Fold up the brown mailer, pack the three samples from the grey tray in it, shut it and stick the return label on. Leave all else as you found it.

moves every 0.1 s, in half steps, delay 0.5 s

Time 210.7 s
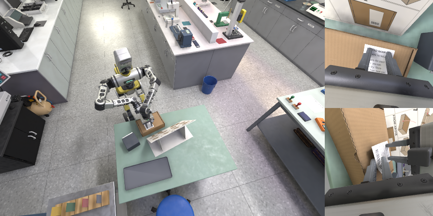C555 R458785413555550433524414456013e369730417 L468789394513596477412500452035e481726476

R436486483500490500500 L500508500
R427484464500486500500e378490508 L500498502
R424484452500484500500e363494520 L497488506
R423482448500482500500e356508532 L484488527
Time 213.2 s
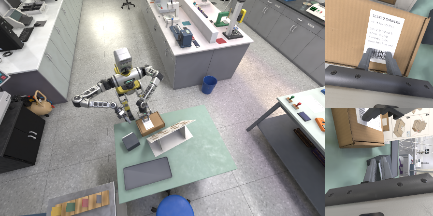C555 R425777399568549446533413462013e317733427 L459789411513596477412500452035e486715483

L579478556
L581480557
L581482555e552490570
L577484554
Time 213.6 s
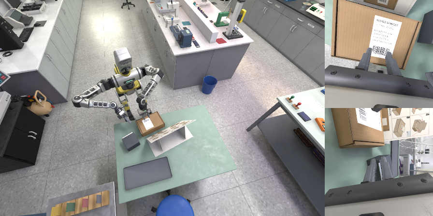C555 R425777399568549446533414462013e317733427 L462776414513596477412500452035e491709490

L562486545
L545490532
L525496516
hold
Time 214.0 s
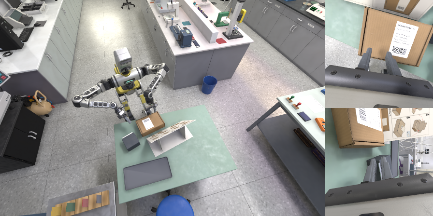C555 R425777399568549446533413462013e317733427 L477772424513596477412500452035e501707501

hold
L500500500
hold
hold
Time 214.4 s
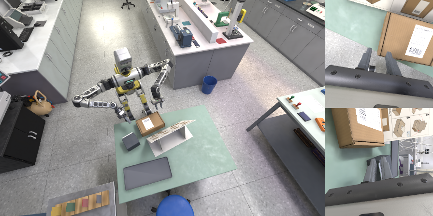C555 R425777399568549446533414462013e317733427 L490769434513596477412500452035e509706513

hold
hold
hold
hold
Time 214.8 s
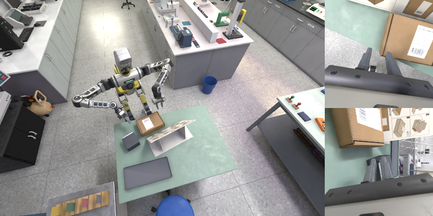C555 R425777399568549446533414462013e317733427 L491769434513597477412501452035e510707514

hold
hold
hold
hold
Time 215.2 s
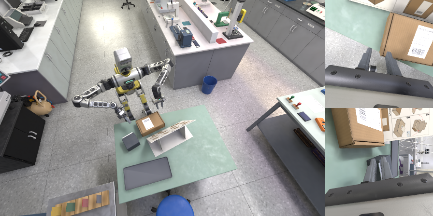C555 R425777399568549446533414462013e317733427 L491769434513597477412501452035e510707514

done
